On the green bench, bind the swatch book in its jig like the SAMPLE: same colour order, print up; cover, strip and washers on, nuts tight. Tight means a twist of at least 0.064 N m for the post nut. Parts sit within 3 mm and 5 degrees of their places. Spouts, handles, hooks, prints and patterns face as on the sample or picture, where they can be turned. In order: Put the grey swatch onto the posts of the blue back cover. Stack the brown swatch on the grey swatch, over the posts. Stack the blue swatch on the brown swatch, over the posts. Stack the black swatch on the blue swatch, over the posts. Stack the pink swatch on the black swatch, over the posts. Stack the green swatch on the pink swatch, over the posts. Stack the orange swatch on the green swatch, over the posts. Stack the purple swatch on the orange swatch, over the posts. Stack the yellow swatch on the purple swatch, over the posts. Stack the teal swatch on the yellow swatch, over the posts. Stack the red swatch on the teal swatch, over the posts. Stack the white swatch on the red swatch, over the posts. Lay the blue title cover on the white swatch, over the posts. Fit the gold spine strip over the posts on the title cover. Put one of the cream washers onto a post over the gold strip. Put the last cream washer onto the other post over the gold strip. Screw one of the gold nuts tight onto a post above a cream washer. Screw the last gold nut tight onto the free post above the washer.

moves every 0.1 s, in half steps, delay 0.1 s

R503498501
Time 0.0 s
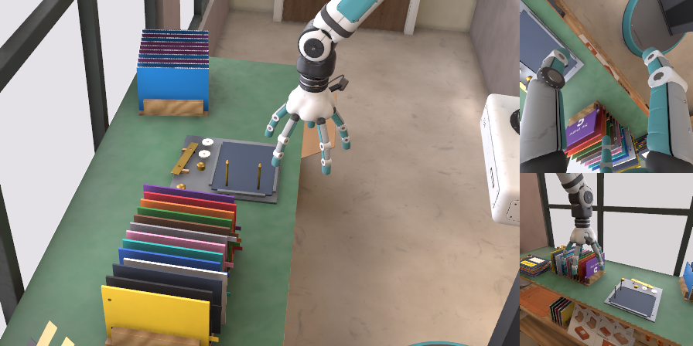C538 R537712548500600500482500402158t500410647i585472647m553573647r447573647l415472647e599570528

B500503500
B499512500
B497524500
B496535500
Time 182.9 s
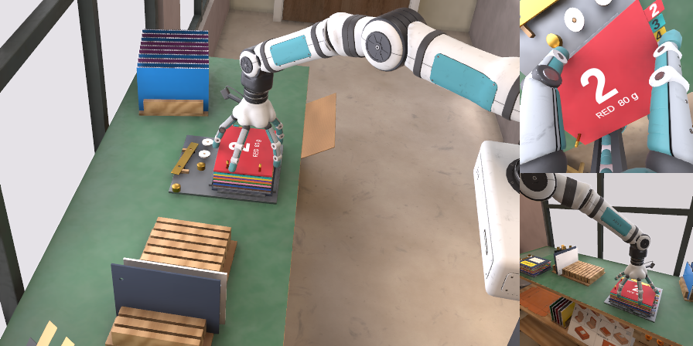C538 R509752600498600500600502491158t500407645i604466637m550568647r450569646l388464630e571640534

Rt500501501m502502500
Ri503499497m502502500r499502500
Ri503499498m502503499
Rm502503499r499502500l500500499
Rm502504498r498503499
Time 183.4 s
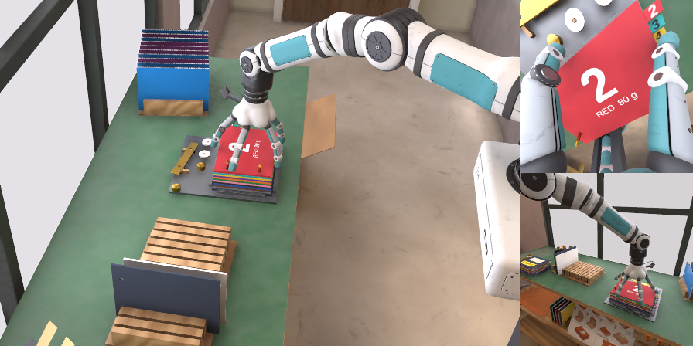C538 R509752600498600500600502491158t500404644i603467638m553573646r447573646l388464630e571640534

Ri503499497m502503499r498503499
Ri503499497r498503499
hold
Ri503499497
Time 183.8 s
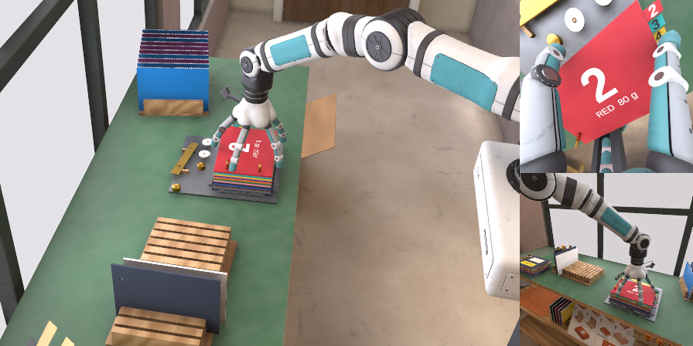C538 R509752600498600500600502491158t500405644i604466637m556577644r445576645l390464630e571640534

R503492497i503499497
R503482497
R502468499i503499498
R502458499
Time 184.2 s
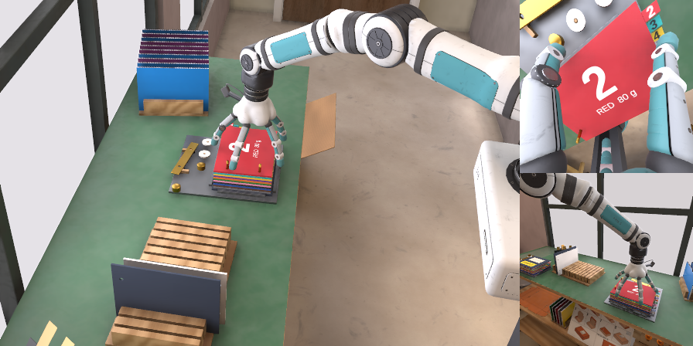C538 R509748600498600500600502491158t500405644i602467638m556577644r444577644l390464630e572636534

R501454497
R501456497i503499498
R501466497i503499497
R502476499
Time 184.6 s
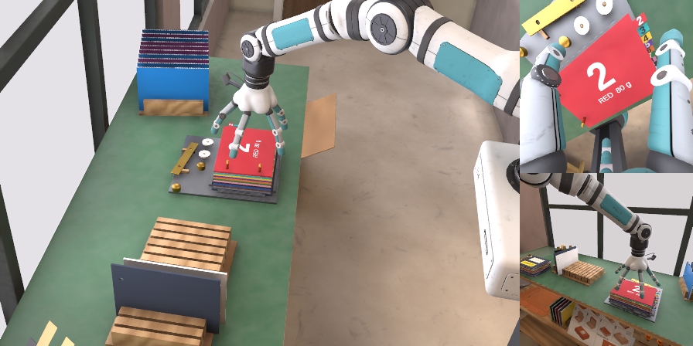C538 R509740600498600500600502491158t500405644i605466636m556577644r444577644l390464630e572631534

Ri503499497
Ri503499497
Ri503499497
Ri503499497
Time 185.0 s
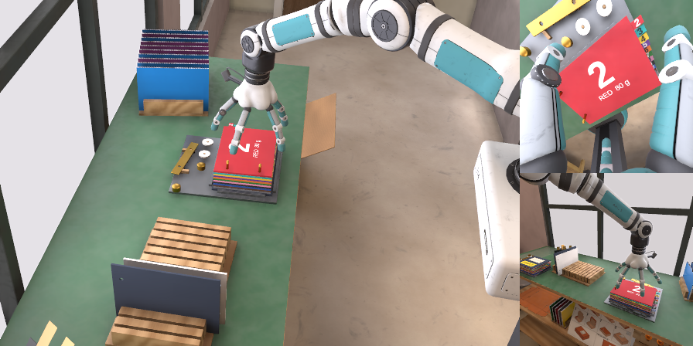C538 R509739600498600500600502491158t500405644i608465633m556577644r444577644l390464630e572629534

R502496495t500508503i504499497m496495502r504495502l497499499
R497496488500496500500t500511503m494492502r506492502
R491494480500492500500t500513502m493490502r507490502
R482490464500486500500t500512501m493490501r507490501
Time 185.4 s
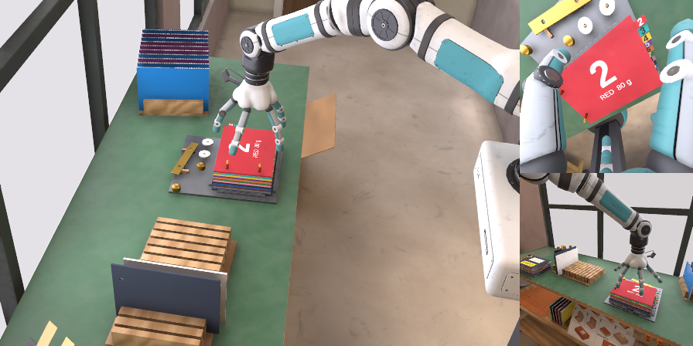C538 R508739598499600500600501493158t500413646i613463629m551571646r449571646l386463628e572628533

R473486451499480498500t500510500m494491500r506491500
R465486432499474498500t500507500m494491500r506491500
R459482418499468498500t500505500m494491500r506491500
R451480401499462498500t500505500m494491500r506491500
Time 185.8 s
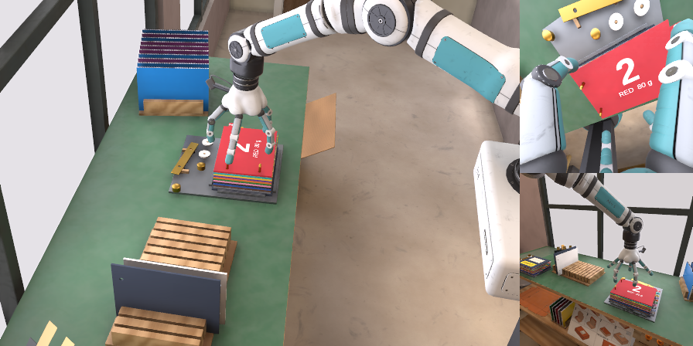C538 R501736586500600500600501510131t500426647i613464629m543559647r457559647l388464630e569624529

R447478392497458499500t500506500m493491500r507491500
R447476388497458499500t500507500m493491500r507491500
R449476387499458498500t500508500m493491500r507491500
R448476385500456500500t500508500m493491500r507491500
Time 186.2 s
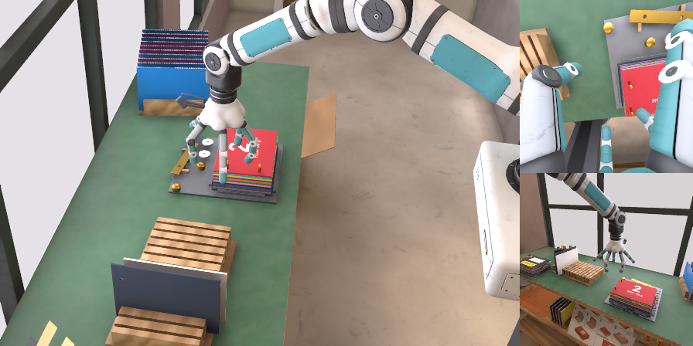C538 R490732563501600499592499540108t500433647i613464629m535548647r465548647l388464630e563616518

R450476384498456501500t500508500m493491500r507491500
R453476385498458501500t500508500m493490500r507490500
R454476387498458501500t500508500m493490500r507490500
R457478385500456500500t500509500m493490500r507490500
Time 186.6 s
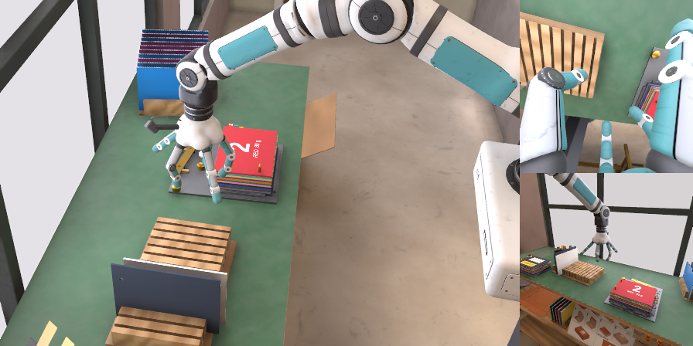C538 R479727538501600499574499568083t500444647i613464629m527537647r473537647l388464630e558611505

R458476383500456500500t500510500m493490500r507490500
R460476382499456503500t500511500m493491500r507491500
R462478386499456503500t500511500m493491500r507491500
R470482395499460503500t500511500m493490500r507490500
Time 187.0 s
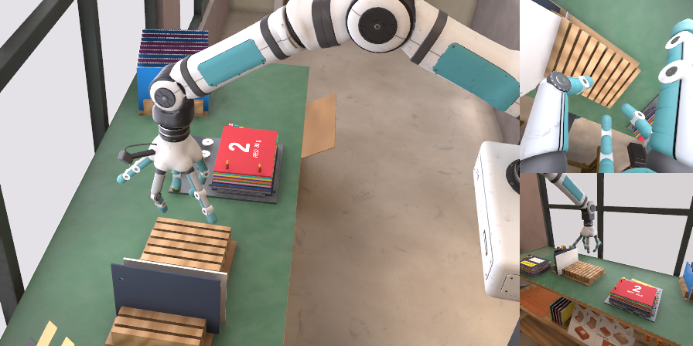C538 R469722512501600500547500588056t500456647i613464629m519526647r481526647l388464630e554608492

R475486406499464503500t500511499m493490499r507490499
R484490421498468501500t500511499m493490499r507490499
R492494438500474500500t500511500m496495500r504495500
R499498459500482500500t500511500m497496500r503496500
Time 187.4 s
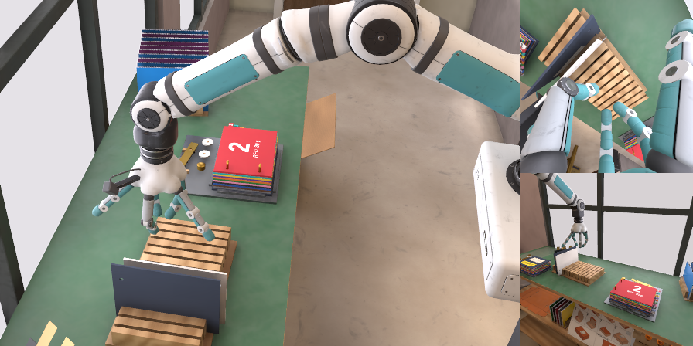C538 R464720493500600500522500598028t500470646i613464629m511515647r489515647l388464630e552607482

R502500475498488501500t500511500m498497500r502497500
R502498490498494501500t500509500m499499500r501499500
Rt500505497i499500501m496494497r504494497l501500500
R503498501t500501500i500500499m500499500r500499500l499500499
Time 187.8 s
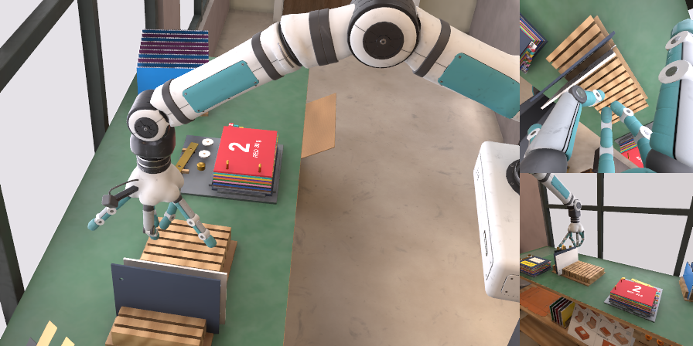C538 R464720488500600500514500599014t500484646i613464629m508511647r492511647l388464630e552607479

Rt500502501
Rt500504499i499500500m498498498r502498498l498499498
Rt500500501i502499498m500501500r500501500l498499497
R503498503t500501500m500501500
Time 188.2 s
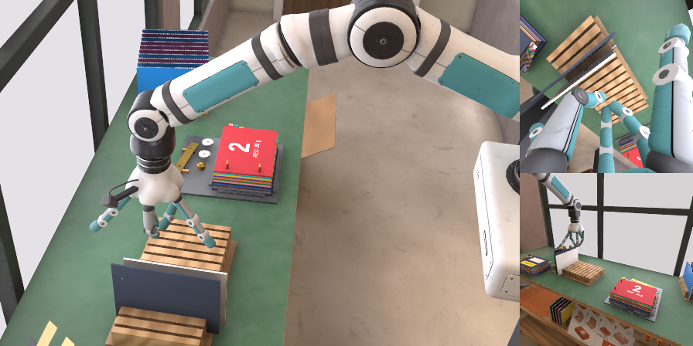C538 R464720487500600500514500599009t500486646i609465633m507509646r493509646l389464631e552607479

R502498505m501502501r499502501l496499497
R502498505t500501500i504499496l498499498
Rl497499497
hold
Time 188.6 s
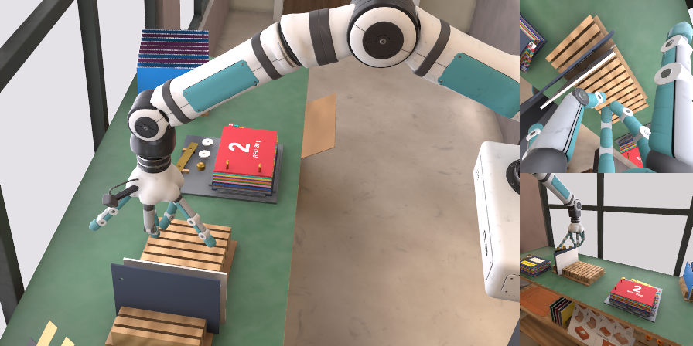C538 R464721488500600500515500599012t500486646i611464631m508511646r492511646l388464630e552607479

hold
B498502500
B491508500
B482517500
B475524500
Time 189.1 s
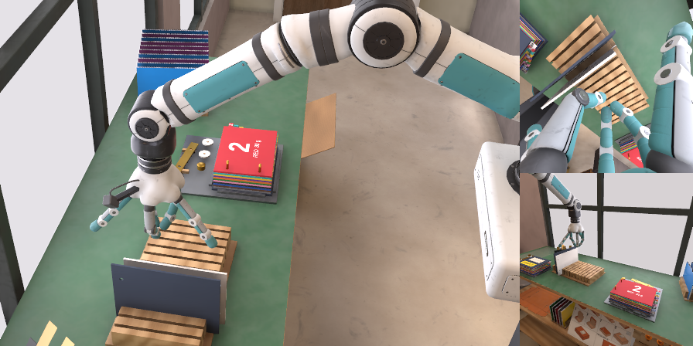C538 R464721487500600500515500599012t500486646i611464631m508511646r492511646l387463629e553607477

B474525500
B479519500
B490509500
hold
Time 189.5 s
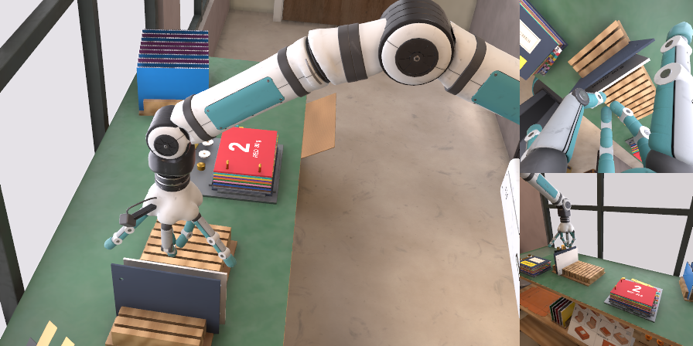C538 R474720474500600500514500599012t500486646i611464631m508511646r492511646l387463629e562607466

hold
hold
hold
hold
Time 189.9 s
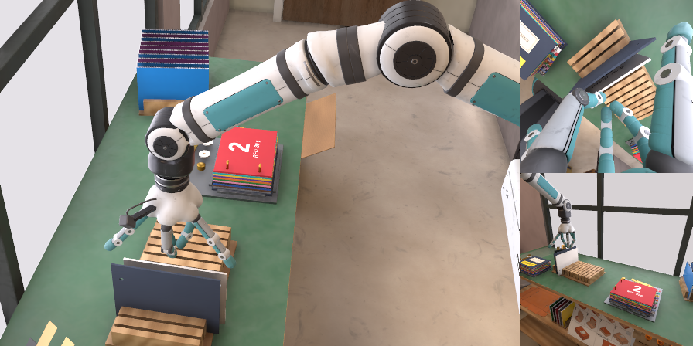C538 R473721476500600500515500599012t500486646i611464631m508511646r492511646l387463629e562607466

hold
hold
hold
R503502501
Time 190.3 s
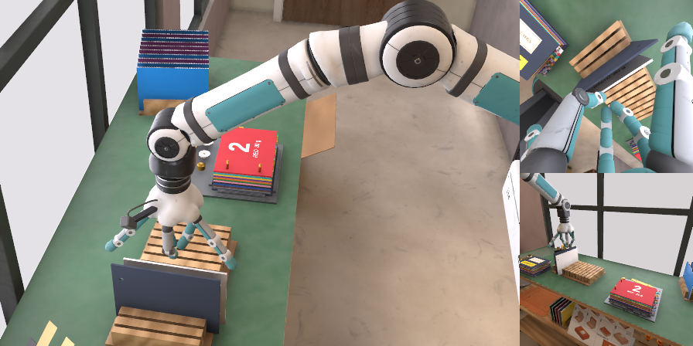C538 R474721475500600500514500599012t500486646i611464631m508511646r492511646l387463629e562607465

R503506501
R503512501
R503518501
R503524501
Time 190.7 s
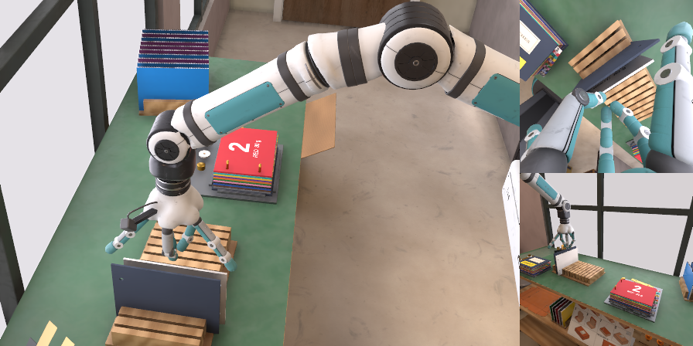C538 R473722475500600500515500599012t500486646i611464631m508511646r492511646l387463629e561608465

R503526501
R503522501
R503520501
R503520501
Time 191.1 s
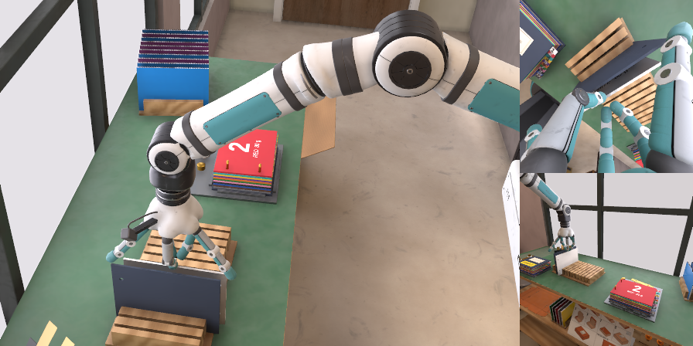C538 R473728474500600500515500599012t500486646i611464631m508511646r492511646l387463629e560611466

R503518501
R503514501
R503510501i502499498
R503508503i502500498
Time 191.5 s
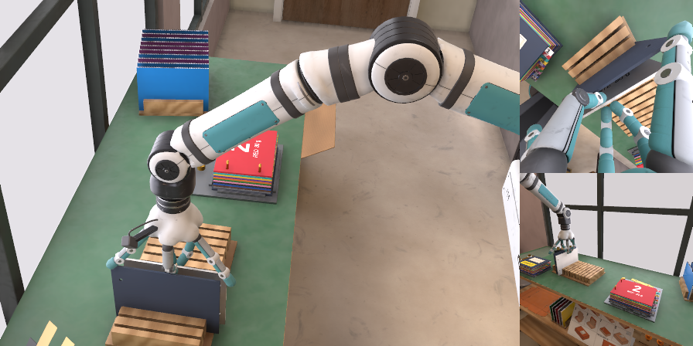C538 R473732474500600500514500599011t500487646i611463631m508511646r492511646l387463629e559614466

Rt500498501
Ri502500498
hold
Rt500499501m499499500r501499500
Rt500503501m497497500r503496500
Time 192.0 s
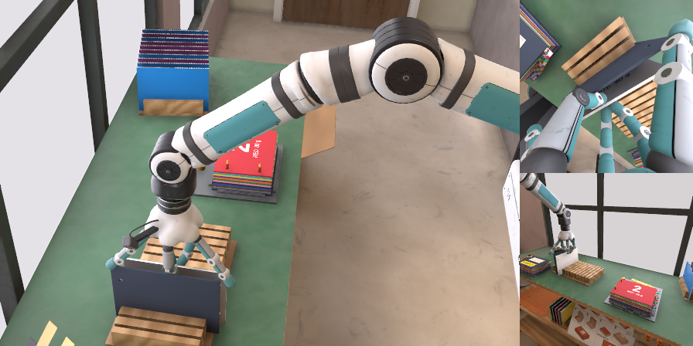C538 R473732474499600499514501599011t500488646i611463630m508511646r492511646l387463629e559614466

Ri501501499
Rt500504501m497496500r503496500
Rt500499500m497496500r501499500
Rt500504497m497496497r504495497l501500501
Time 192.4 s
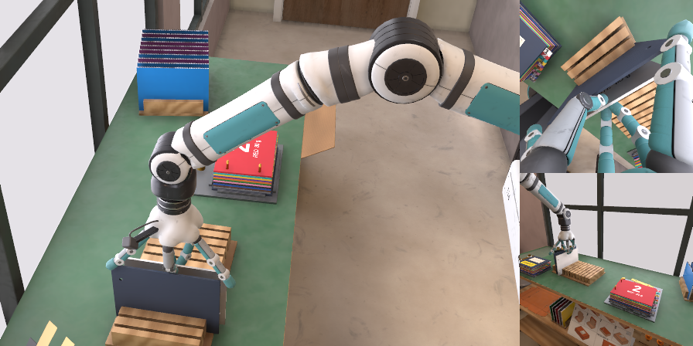C538 R473732474499600500514501599005t500491647i611463631m507509648r493509648l387463629e559614466

Rt500514491i499501501m492490491r509489491l505502504
R504502500t500521485i496502504m488484486r513483486l506502505
R504500500t500522484i493503506m487483485r513482485l506502505
R504490500i493503506r513482485l506502505
R505476502i493503506l506502505
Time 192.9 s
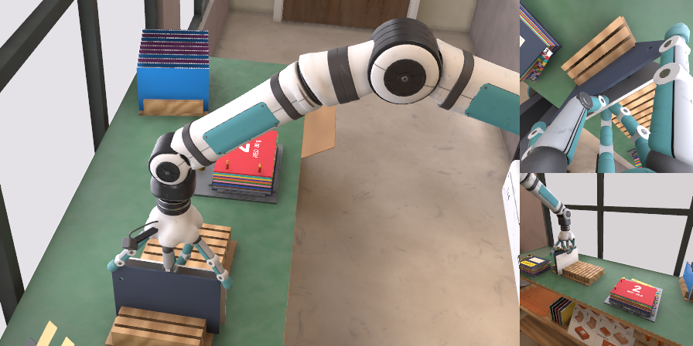C538 R473733474499600500514500599002t500493645i608464633m506508646r494508647l393465634e559614466

R503454503i494503505l506502504
R505434502i496502503l506502504
R515414500l506502504
R525402497l507502504
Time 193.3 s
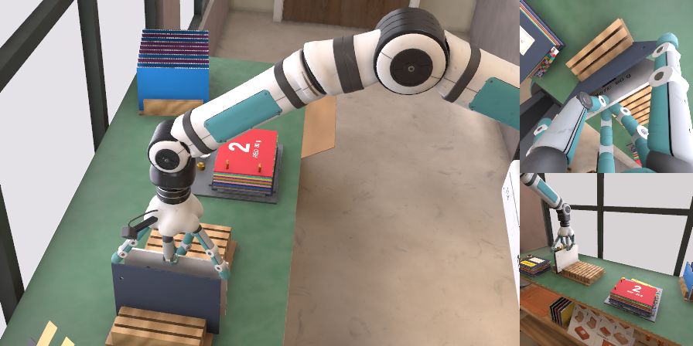C538 R474724474500600500514500599002t500493645i601467639m506508646r494508647l400468639e561609465

R538396496i498501501l507502504
R547398497
R555408500496502500500i497501502l504501502
R557422510493504503500i496501502
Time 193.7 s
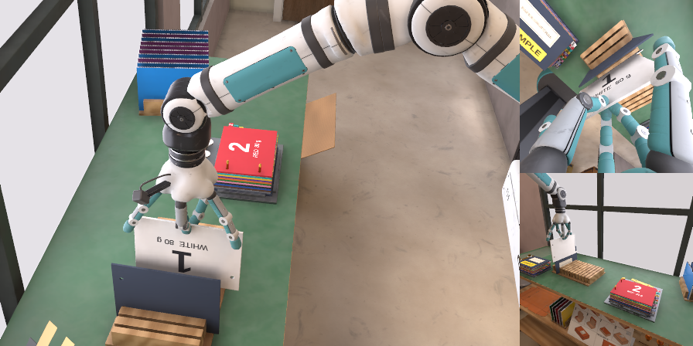C538 R481703473499600500514500599002t500493645i598468641m506508646r494508647l407470644e571592464

R550448539484510509500
R540474565473516514500l502501501
R532498586471520518500i497501501
R528510597473522519500
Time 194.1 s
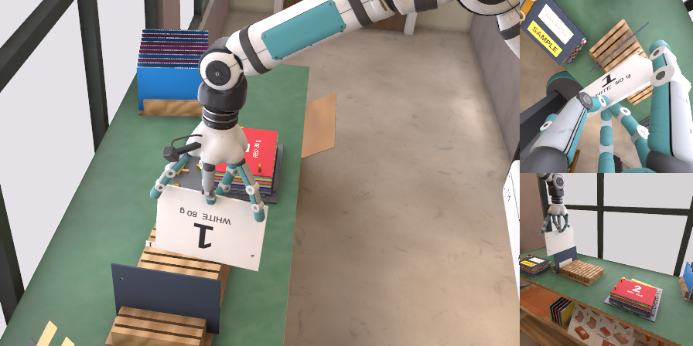C538 R491691480492599489521513597002t500493645i594469643m506508646r494508647l410470645e583579469

R528518601475524518500i497501502
R526520602476524520500i497501501m488483486
R527526604477524521500
R525528605477524521500
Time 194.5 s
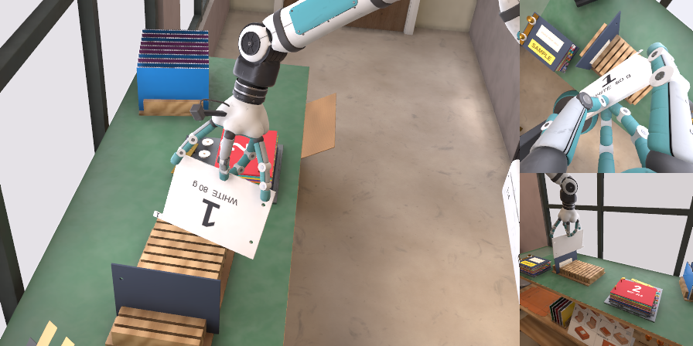C538 R496695501475593472534535587002t500493645i591471645m506508646r494508647l411471645e588579483

R527532604479524521500
R526532602479524522500
R527534600480524524500
R528536597482526523500
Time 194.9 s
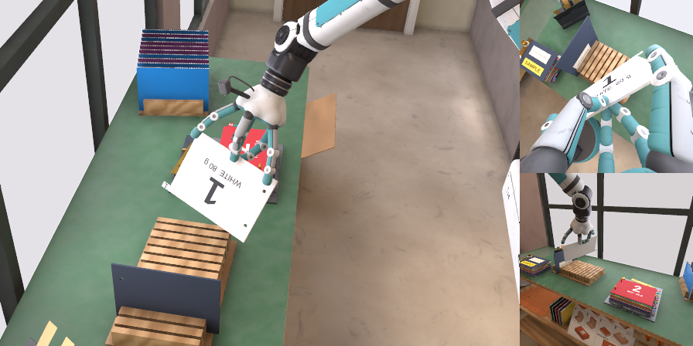C538 R501702524455582464541555573002t500493645i589471645m506508646r494508647l411471645e590585498

R529536594482526523500
R530536592483524525500
R529536590483524525500
R530536585485526524500
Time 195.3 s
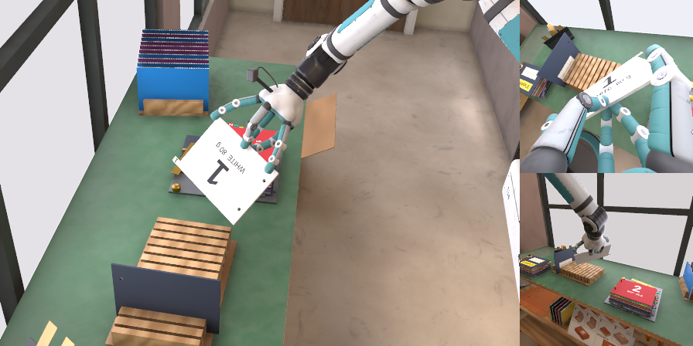C538 R506710545435567464542571556002t500493645i589471645m506508646r494508646l411471645e594595513

R529538584485526526500
R530538581485526526500r512481484
R530538576485526526500
R531538574486526528500
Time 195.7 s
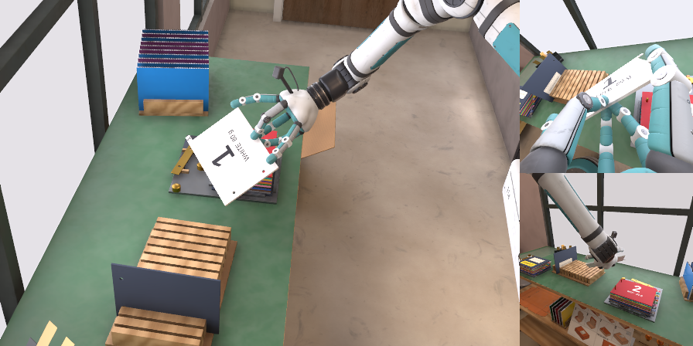C538 R512718564418549471536584539002t500493645i589471645m506508646r494507646l411471645e599610526

R529538570488526527500
R528538568488528527500
R529538564488528527500
R529538559488526527500
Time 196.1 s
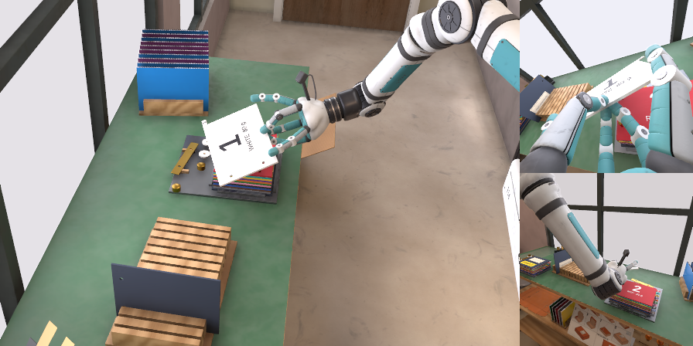C538 R517726581406529484525594524002t500492645i589471645m506508646r494507646l411471645e604627535

R526538554487524525500
R524536548489524525500
R517532534492520521500
R512526523493516519500
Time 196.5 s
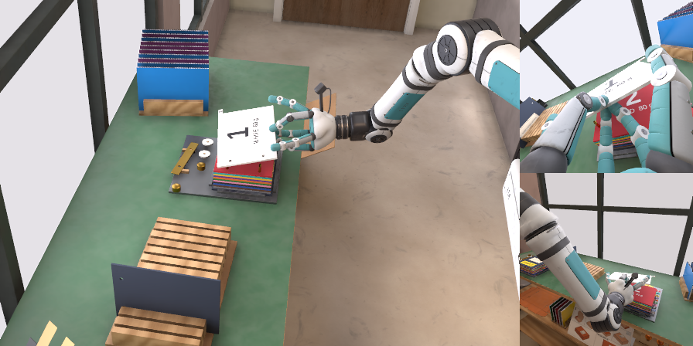C538 R523734594400510501510599512002t500492645i589471645m506507646r494507646l411471645e608646539

R508516514495512513500
R506510508497508508500
R503502503500504504500m488484487r512482485
hold
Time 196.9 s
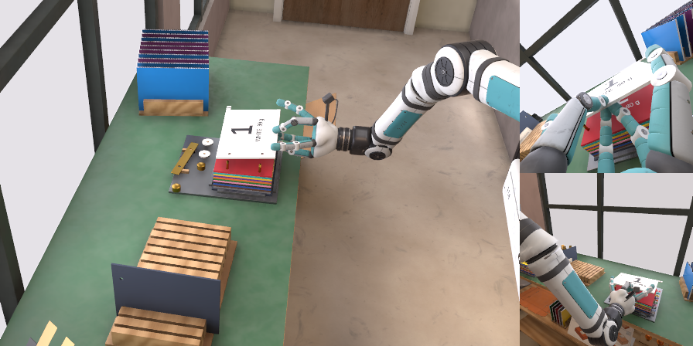C538 R525739599400500509501600507002t500492645i589471645m506507646r494507646l411471645e609655538

R501496497501502502500
hold
hold
hold
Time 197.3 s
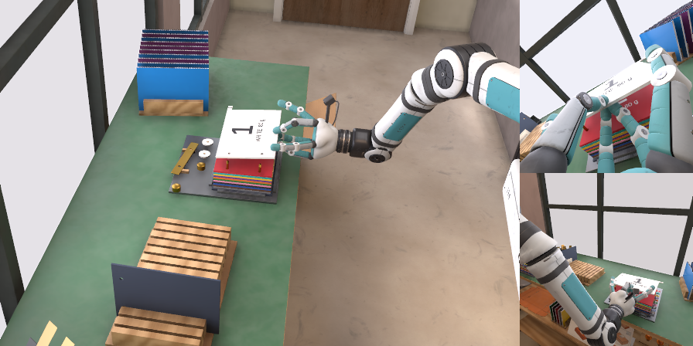C538 R525739599401499511500600507002t500492645i589471645m506508646r494507646l411471645e609656538

hold
R500496496
hold
R500496496
hold
R501496497
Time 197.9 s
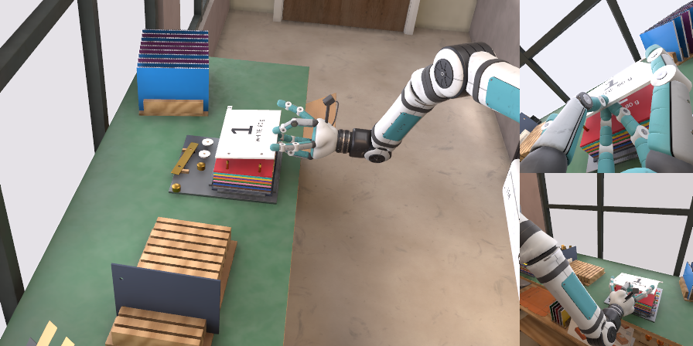C538 R524739598401499511500600508002t500492645i589471645m506508646r494507646l411471645e609656538

hold
Rt500522484m489484488l501500500
Rl514504505
hold
Rl514505505
